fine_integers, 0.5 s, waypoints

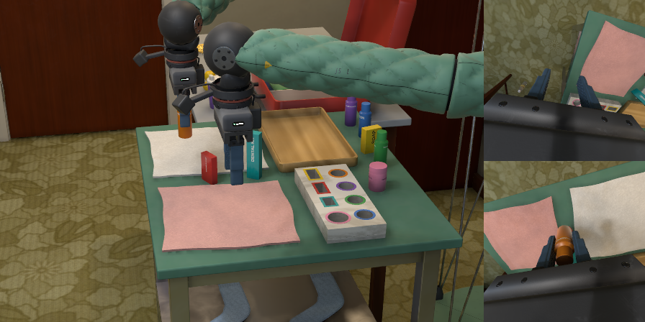R 878 67 154, 1 0 -100, 0 -100 0, 29. L 834 454 213, 0 0 -100, 0 -100 0, 50. Camera 1027 1652 805, -15 -89 -43, -98 17 -1
87759,6743,15423,31404,-11,80,2902,83445,45417,21275,-31415,15,65,4959

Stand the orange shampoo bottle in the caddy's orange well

70083,11424,17822,31398,-9,-15,2311,83427,45416,21309,-31402,10,64,4959
